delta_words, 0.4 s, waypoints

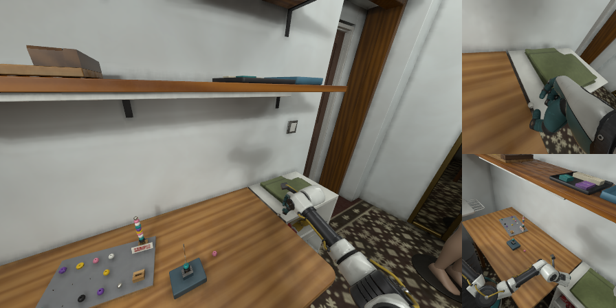R 273 566 627, -33 94 10, 29 0 96, 15, tips 17 26 106, 18 67 108, 6 43 74, -10 40 66, -22 39 59. Base. Camera 628, 1 40 92, 100 -2 0

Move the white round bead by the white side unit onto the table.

R left 1 down 18 away 2 tipaway 2 cw 26 tipleft 2 open 1t500500500i500500500m500500500r500500500l500500500 B500500500
